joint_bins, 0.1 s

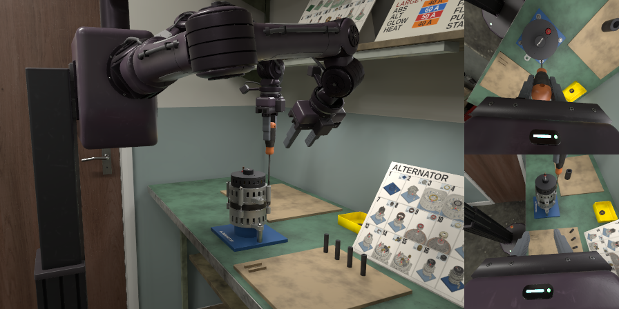R joints 126 83 -119 107 -71 46 35, 427 -276 366, 1 71 -71, 100 -1 0, 50. L joints 123 7 -119 85 -69 34 111, 512 14 342, 0 0 -100, 81 58 1, 31. Torso joints 890. Base. Camera -93 -1051 494, 40 90 -17, 91 -41 0

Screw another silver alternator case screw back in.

128 128 128 128 128 128 128 115 131 127 123 129 134 131 97 54 128 128 128 128
